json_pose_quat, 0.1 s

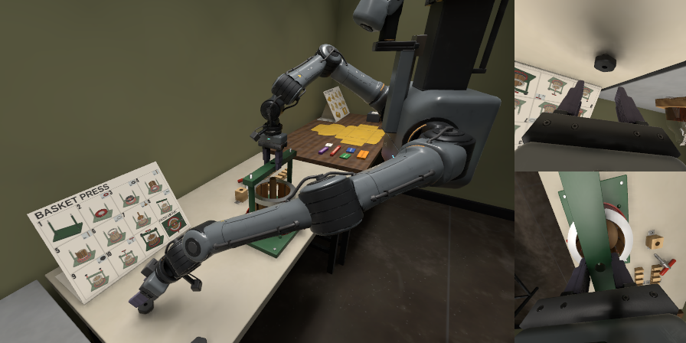R 485 27 266, 0 0 -100, 94 -35 -1, 40. L 751 496 75, 70 4 -71, -5 100 0, 58. Base. Camera 320 890 664, 23 -87 -44, -97 -24 -2
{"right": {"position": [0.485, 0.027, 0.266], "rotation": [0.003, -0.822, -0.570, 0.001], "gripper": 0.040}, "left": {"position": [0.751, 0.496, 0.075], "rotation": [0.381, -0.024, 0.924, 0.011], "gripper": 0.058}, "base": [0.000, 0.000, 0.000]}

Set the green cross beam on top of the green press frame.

{"right": {"position": [0.485, 0.028, 0.268], "rotation": [0.002, -0.822, -0.569, 0.002], "gripper": 0.000}, "left": {"position": [0.752, 0.497, 0.062], "rotation": [0.385, -0.020, 0.923, 0.009]}}
